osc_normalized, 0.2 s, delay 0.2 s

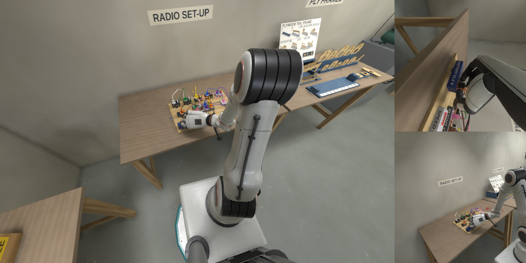R 590 38 43, 82 4 -58, -1 100 5, 13, tips 22 43 154, 24 94 157, 9 61 101, -14 58 88, -31 56 80. Base. Camera 12 138 715, 57 -14 -81, -25 -97 0

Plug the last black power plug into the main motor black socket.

[-0.001, 0.003, 0.038, 0.007, 0.096, -0.109, 0.79, 0.009, -0.004, 0.005, 0.000, -0.008, 0.000, 0.000, -0.002, 0.010, 0.000, 0.000, 0.000, 0.002, -0.002, 0.009, 0.000, 0.000, 0.000]
